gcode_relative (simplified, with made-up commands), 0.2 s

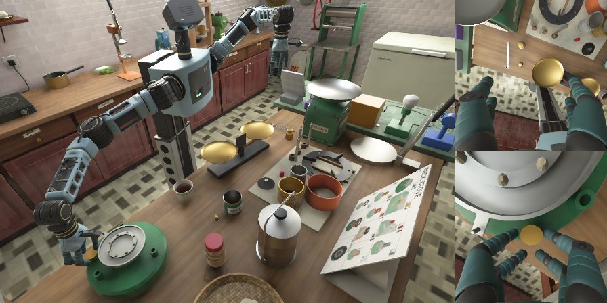R 45 -752 79, 0 0 -100, 39 -92 0, 38, tips 19 -27 130, 19 27 131, -19 14 128, -19 -14 128. L 434 183 419, 0 0 -100, 0 -100 0, 112, tips 19 66 131, 19 -66 131, -19 -66 131, -19 66 131. Base. Camera 677 -944 815, -34 72 -61, 92 39 -5

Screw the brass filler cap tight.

T1 G91 G1 X5.5 Y-5.3 Z-0.3 A0.1 B0.0 C23.9 S33.6
T1 M100 (thumb) -0.5 4.6 0.5
T1 M100 (index) 0.0 -4.7 0.1
T1 M100 (middle) 0.0 -1.4 1.0
T1 M100 (ring) 0.0 1.3 1.0
